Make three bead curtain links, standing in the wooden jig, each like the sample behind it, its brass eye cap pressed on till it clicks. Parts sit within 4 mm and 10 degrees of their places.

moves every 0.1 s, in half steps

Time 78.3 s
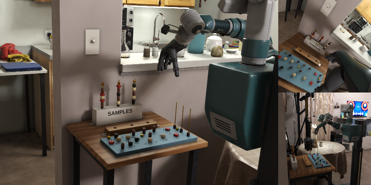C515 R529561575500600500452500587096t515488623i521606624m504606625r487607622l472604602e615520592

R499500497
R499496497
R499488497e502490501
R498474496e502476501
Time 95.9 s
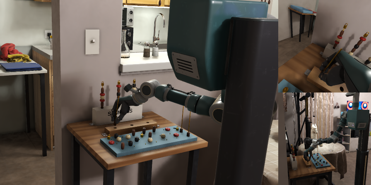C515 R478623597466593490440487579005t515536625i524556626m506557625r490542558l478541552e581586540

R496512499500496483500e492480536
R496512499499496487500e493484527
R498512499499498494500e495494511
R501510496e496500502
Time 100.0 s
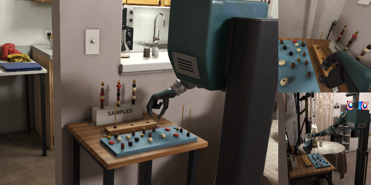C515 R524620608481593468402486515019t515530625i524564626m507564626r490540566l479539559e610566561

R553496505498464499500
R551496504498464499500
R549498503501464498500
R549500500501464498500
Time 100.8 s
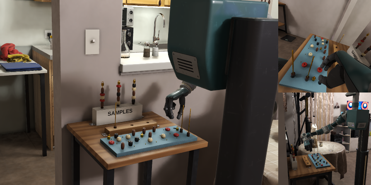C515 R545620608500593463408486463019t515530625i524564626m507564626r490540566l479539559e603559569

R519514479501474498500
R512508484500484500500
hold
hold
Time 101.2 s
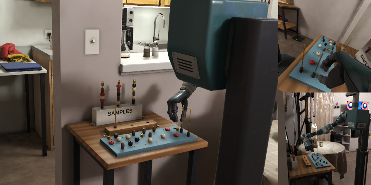C515 R548622606505593463413485452019t515530625i524564626m507564626r490540566l479539559e602559570

hold
R503508490
R510516483501502498500
R515520479
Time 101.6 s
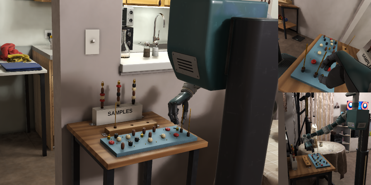C515 R550625604505593464413486453019t515530625i524564626m507564626r490540566l479539559e603560568

R515520479
R508520481
R505520486
R503518492
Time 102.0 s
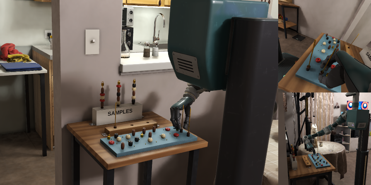C515 R552629601505593463413486453019t515530625i524564626m507564626r490540566l479539559e606562566

R501514496
R500508497
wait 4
Rt499500500
hold
hold
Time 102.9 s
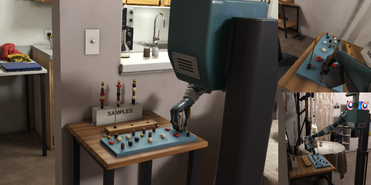C515 R552631601505593463413486453018t515530624i524564626m507564626r490540566l479539559e605563566

Rt500505500i500493500m500494500
Ri500493499
Rt500505500i499492499m500494499
R501498496t500505500i499493500m500494500
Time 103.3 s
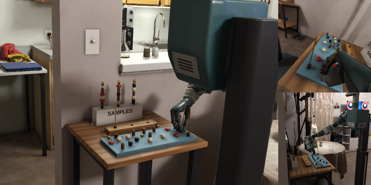C515 R552631601505593464413486453007t515534625i524556626m507558626r490540566l479539559e605563566

Rt500501500i500498500m500499500
Rt500505498i499498498m499498498
Rt501508497i499498498m499497497r500500497l500500497
hold
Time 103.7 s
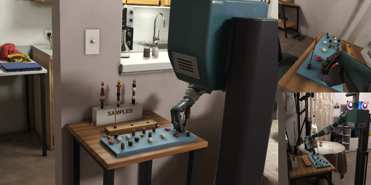C515 R552631601505593464413486453005t515536624i524556625m506557625r490540564l479539558e605563566

R500494497t501508498i499496499m500496499r500500497e500492507
R500484497r500500497l501501498
R497468498l501501498
R495454497500502500500r500500497l501501498
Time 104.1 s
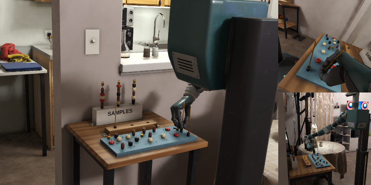C515 R552627601505593464413486453005t515536624i523556626m506557625r490540561l479540555e607561566

R486454500500510500500r500501498l500500498
R472468502500522500500
R462484502500530500500r500501498l500501498
R456492503500534500500
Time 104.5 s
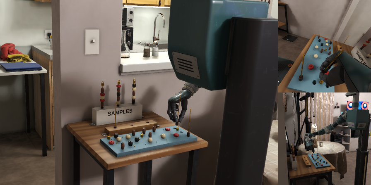C515 R545621602499593463406487468005t515536624i523556626m506557625r490541558l478541553e611561565

R453496504499536502500
R453498504499536502500r500502499
R455500505502536501500
R455500505502536501500
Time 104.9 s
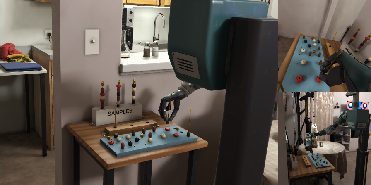C515 R535621604489593465401486495005t515536624i523556626m506557625r490543557l478542552e612564562

R453498504500536500500
R453498504500536500500
R453498504502536501500e506506492
R453500504502536501500
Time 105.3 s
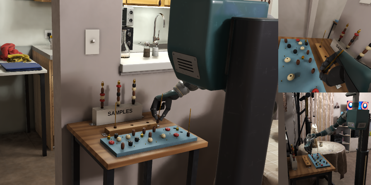C515 R524621605480593469403487521005t515536624i523556626m506557625r490543557l478542552e613566559

R453498504502536501500
R452498502500536500500
R453500501500534500500
R453500501502534501500
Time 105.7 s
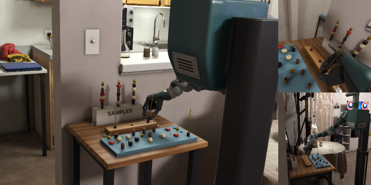C515 R514621606473593475412487546005t515536624i523556626m506557625r490543557l478542552e612568558

R453498504502536501500
R453498504500536500500
R451500500500536500500
R451500500500536500500
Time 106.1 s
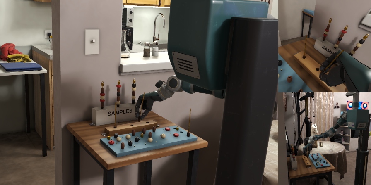C515 R503621608467593483428487568005t515536624i523556626m506557625r490543557l478542552e607572556

R456502500502534501500t500507498
R464506502502528501500
R477508501500520500500
hold
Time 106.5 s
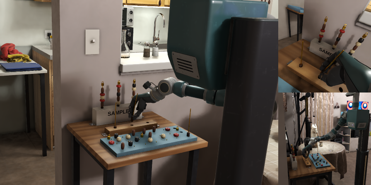C515 R497622609464593489441486580005t515536624i523556626m506557626r490543557l478542552e599578550

R498500499
hold
hold
R495508494502498487500
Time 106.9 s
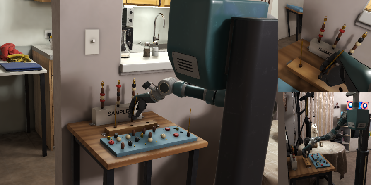C515 R497623609465593490441487580005t515536624i523556626m506557626r490543557l478542552e599579550

R490514493503496478500
R492514494503496482500
R497514498503498490500
R500514497
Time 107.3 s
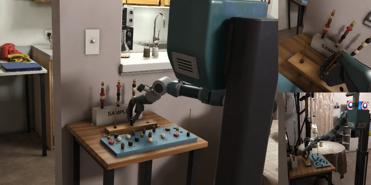C515 R496626608477597491438492578005t515536624i523556626m506557626r490543557l478542552e595578552

R500510497
R500510497
R500512497
R500506497
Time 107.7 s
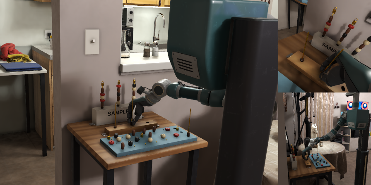C515 R496629608477597491438492578005t515536624i523556626m506557625r490543557l478542552e594579551

hold
hold
Rt500505499m500497499
Rt500502500i500499500m500499500
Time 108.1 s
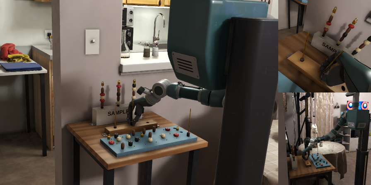C515 R496629608477597491438492578006t515535625i523556626m506557626r490543557l478542552e594579551

Rt500499500i500501500m500501500
Ri500502500
Rt500498500i500502500m500502500
Rt500498500i500503500m500503500
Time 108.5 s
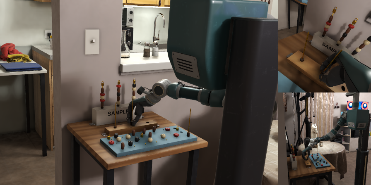C515 R496629608477597491438492578010t514533625i524558626m506559626r490543557l478542552e594579551

Rt500495500i500506500m500506500r500499501l500499501
Rt501497500r500498503l500498504
Rr500498504l500499503
Rr500499506l500500503
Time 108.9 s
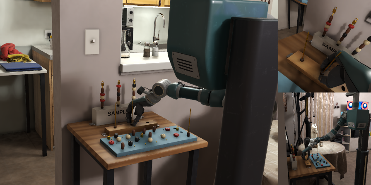C515 R496629608477597491438492578018t515530625i524563626m506564626r490540561l478540555e594579551

Rl500500503
Rr500500504l500500502
R503498500499500502500l500500502
R514490508499502509500
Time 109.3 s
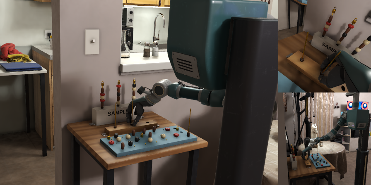C515 R496628609475596490438492578019t515530625i524564626m506564626r490540566l478540558e594579551

R528484515500502514500l501500501
R551480511498502516500l501499501
R569482503500502514500
R586486490
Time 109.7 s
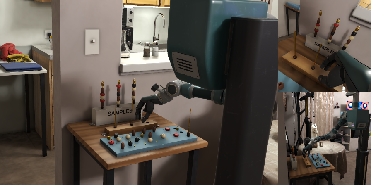C515 R508625611465593490441486579019t515530625i524564626m506564626r490540566l479539559e606577550

R595490479
R599490475
R600490473
R602492474
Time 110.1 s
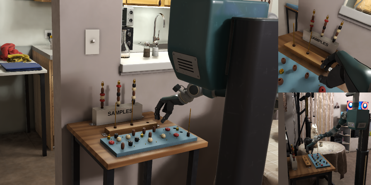C515 R531623606465593490441486580019t515530625i524564626m506564626r490540566l479539559e627570545

R601492476
R599492475
R596492472e580416491
R588496466500498500500e571412494
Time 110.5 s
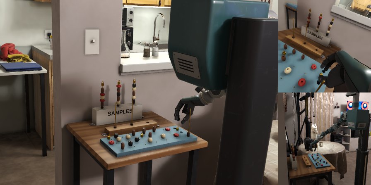C515 R553621601465593490441486580019t515530625i524564626m506564626r490540566l479539559e645555541

R574500462e556418493
R552502458
R528504461
R511504474
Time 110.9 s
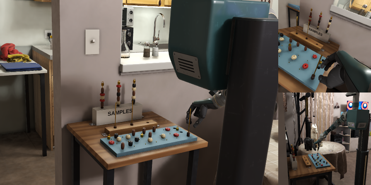C515 R563622593465593490441486579019t515530625i524564626m506564626r490540566l479539559e654544538

hold
hold
hold
R493510490
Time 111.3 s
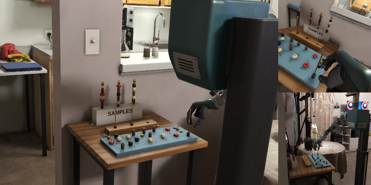C515 R563623593465593490441486579019t515530625i524564626m506564626r490540566l479539559e655543537

R487518484
R484522481
R486522482
R488522486
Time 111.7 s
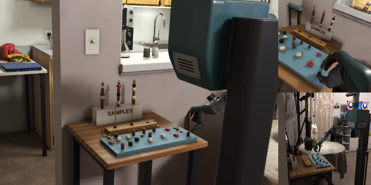C515 R560628590465593490441486579019t515530625i524564626m506564626r490540566l479539559e653549534

R491520489
R495518494
R498516496
hold
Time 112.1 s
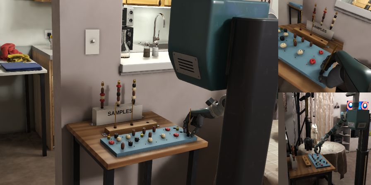C515 R559631589465593490441486579019t515530625i524564626m506564626r490540566l479539559e651553533

hold
hold
R498500496t500506500i500494500m500494500
hold
Rt500506499i500493499m500494499
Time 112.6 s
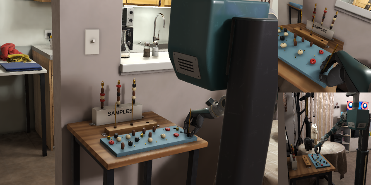C515 R559631589465593490441486579010t515534625i524559626m506560626r490540566l479539559e651553533

Rt500506499i500493499m500494499
Rt500501500i500498500m500494500
Rt500502499i499498499m500499499
Rt501508497i499497498m500499498r500500498l500500499
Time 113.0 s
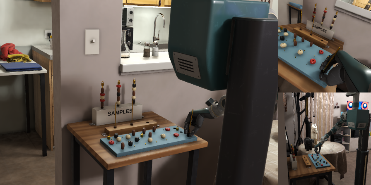C515 R559631589465593490441486579006t515534625i524557626m506556626r490540566l479539559e651553533

Rt501507498m500500499r500500497l500500497
R500494497
R500484497t500505499r500500497l501500497
R497472498m500498499l500501498
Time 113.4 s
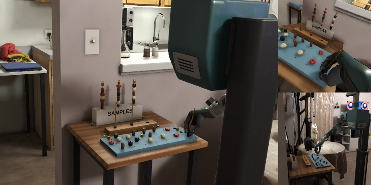C515 R559630589465593490441486579006t515536624i524557625m506557625r490540562l479539556e652552533

R495458497
R484456506r500501498l500501499
R466466520
R445478537
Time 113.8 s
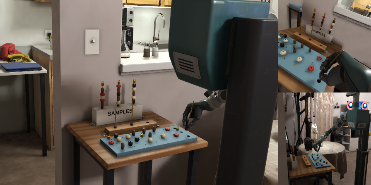C515 R556622591465593490441486579006t515536624i524557625m506557625r490541560l479540554e651552534

R429490548
R420496554
R417498554t502506498
R419498553r499501499l500500499
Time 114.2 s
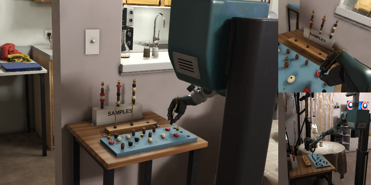C515 R539621603465593489440486579005t515536624i524557625m506557625r491541560l479541554e637564542

R420498554500502500500t502507498i499496499m500497499
R421498552t501507498r500501498l500500499
R423498550l500501499
R436502543
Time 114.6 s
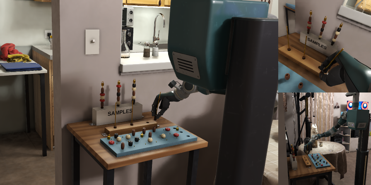C515 R522621615465593489441487579005t515536624i524557625m507557625r490542558l478541553e619571551

R455508529
R475508514
hold
hold
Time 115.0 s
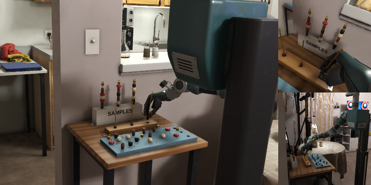C515 R515623619465593489440487579005t515536624i524557625m507557625r490542558l478542553e611572554

hold
R500500497
hold
hold
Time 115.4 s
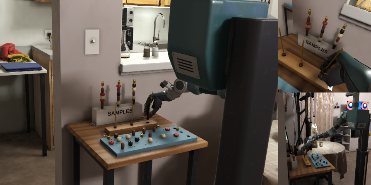C515 R515623619465593490441486579005t515536624i524557625m507557625r490542558l478542553e611572554

R500500497
hold
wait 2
R495506497505498489500
R495512497508498479500
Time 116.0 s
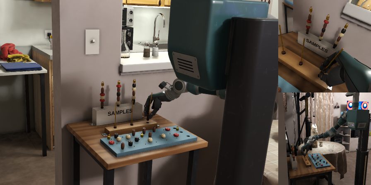C515 R515624619470595492439488578005t515536624i524557625m507557625r490542558l478542553e611572554

R495514497507500483500
R497514498504500491500
R500512497
R501510498
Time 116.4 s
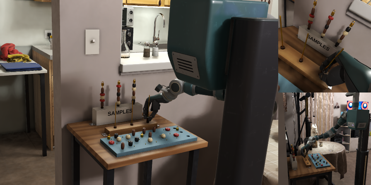C515 R515627619476597494438490578005t515536624i524557625m507556625r490542558l478542553e608573554

R500510497
R500512497
hold
hold
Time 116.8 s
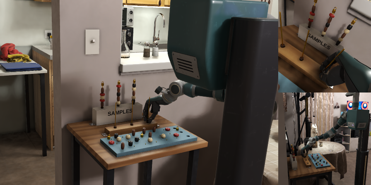C515 R515629619476597494438490578005t516536624i524557626m507556625r490542558l478542553e607574554

hold
hold
hold
R501496498
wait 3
Rt500503499i499498499m500499499
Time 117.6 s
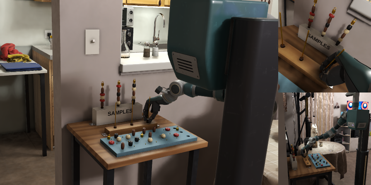C515 R515629619476597494438490578005t516536624i524557626m507556625r490542558l478542553e608574554

Rt499500500i500499500m500500501
Rt500499500i500501500m500501500
Rt500498500i500502500m500502500
Rt500498500i500502500m500503500
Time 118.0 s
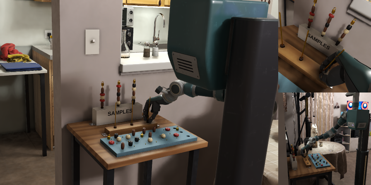C515 R515629619476597494439490578008t515535624i524559626m507557625r490542558l478542553e608574554

Rt500497500i500503500m500503500
Rt500495500i500505500m500506500r500499502l500500502
Rt500497500r500498503
Rt500498500r500497504l501498503
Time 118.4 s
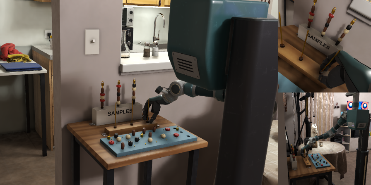C515 R515629620476597494439490578018t515530624i524564626m507563625r490541560l478541554e608574554

Ri499500500r500498503l500499503
Rr500500502
Rr500500502l500500502
R506494502r500501503l501499503
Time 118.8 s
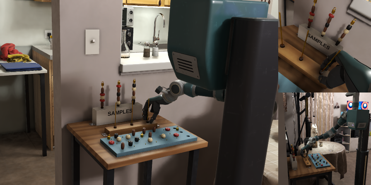C515 R515629619476597494438490578019t515530624i523564626m507565625r490539564l478540558e608574554

R517486510
R530476506500502500500
R539470491501506498500r500500501
R535472464501508496500
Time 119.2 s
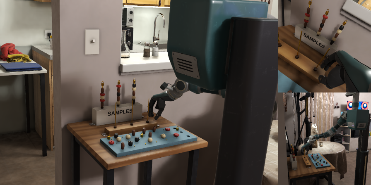C515 R522624620477597495441490580019t515530624i523564626m507565625r490540566l479539560e613572553

R522474442502510494500
R492480425503510492500
R457490418504510488500
R434498417504508483500
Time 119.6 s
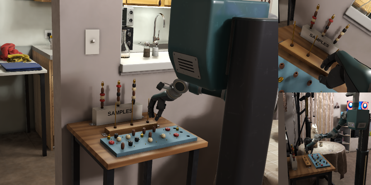C515 R519620604483599499446492584019t515530624i523564626m507565625r490540566l479539560e615576546

R423500418504508483500
R421500422504506483500
R422502423505506486500
R436506435504504488500
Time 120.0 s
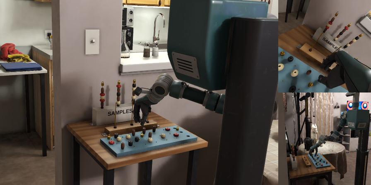C515 R503621588494600503450494586019t515530624i523564626m507565625r490540566l479539560e599585540

R455512453503504490500
R474510474e471506496
R489506487
hold
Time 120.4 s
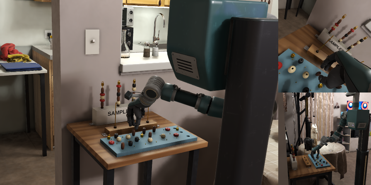C515 R498622584498600504451495587019t515530624i523564626m507565625r490540566l479539560e592587538

hold
hold
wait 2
R497500498
hold
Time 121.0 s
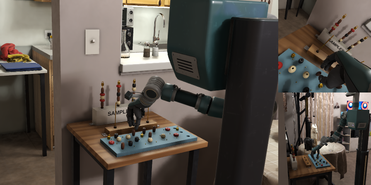C515 R498623584498600504451495587019t515530624i523564626m507565625r490540566l479539560e592587538

R500500497
hold
R500500497
R500502497
R498512499
R498522499
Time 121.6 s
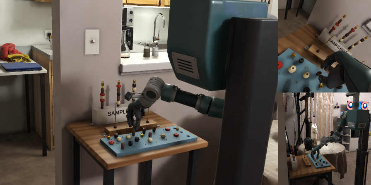C515 R498624584498600504451495587019t515530624i523564626m507565625r490540566l479539560e592587537

R500528497
R500526497
R501522498
R500518500
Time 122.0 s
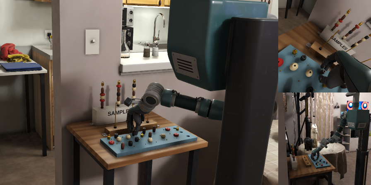C515 R498629584498600504451496587019t515530624i523564626m507565625r490540566l479539560e592588536

hold
hold
hold
R500500497
Rt500503500i500496500m500497500
